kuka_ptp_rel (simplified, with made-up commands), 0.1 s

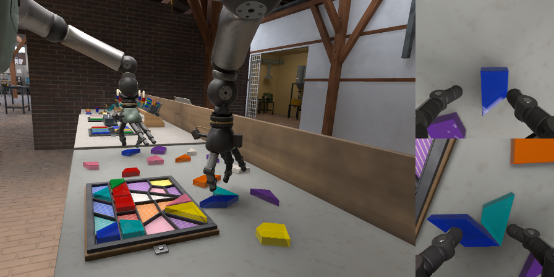R joints 85 14 -104 79 -72 -5 131, 559 -50 54, 4 0 -100, 90 43 4, 52, tips 0 -36 145, 23 102 129, 0 34 147, -23 102 129. L joints 91 70 -115 91 -64 2 52, 480 480 53, 2 -4 -100, -52 86 -5, 52, tips 0 35 145, 23 -103 129, 0 -34 147, -23 -102 129. Torso joints 853. Base. Camera 155 -595 298, 54 82 -19, 84 -54 5

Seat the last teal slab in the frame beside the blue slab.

R: PTP_REL {A1 -0.47, A2 -0.68, A3 0.44, A4 -1.59, A5 -0.30, A6 -0.02, A7 3.51}
R: GRIP(52.6)
L: PTP_REL {A1 -0.31, A2 0.02, A3 0.07, A4 -0.98, A5 0.43, A6 0.33, A7 0.64}
L: GRIP(51.6)
